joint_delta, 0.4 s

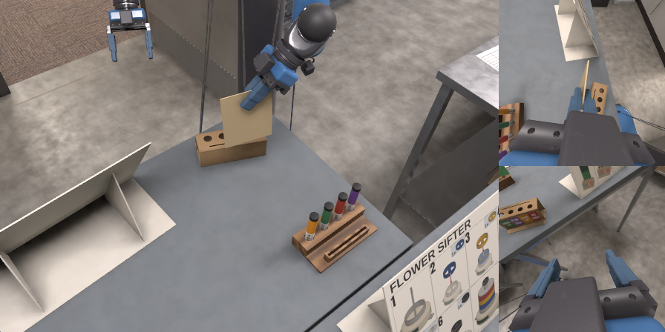R joints 17 -25 136 33 -79 -46, 395 -189 1042, 60 37 -70, 53 -85 0, 88. L joints 17 17 118 39 -108 -42, 556 222 1161, 46 -48 -75, -73 -69 -1, 6. Torso joints 804. Base. Camera 1242 495 1853, -59 -22 -78, -38 92 2

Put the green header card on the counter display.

R498501499499501501500 L441420527485537468499 B500500500
